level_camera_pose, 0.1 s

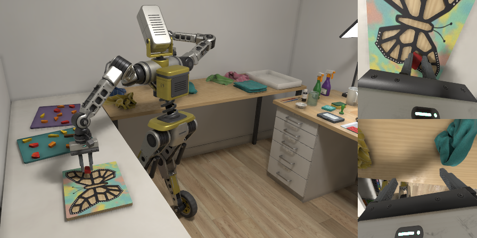R -70 492 2159, 0 100 0, 70 0 72, 110. L -379 694 1081, 6 99 -15, -92 -1 -39, 24. Base. Camera 750, 1 39 92, 100 -1 0
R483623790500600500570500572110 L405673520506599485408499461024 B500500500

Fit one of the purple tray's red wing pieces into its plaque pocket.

L405675520506599485408499461000
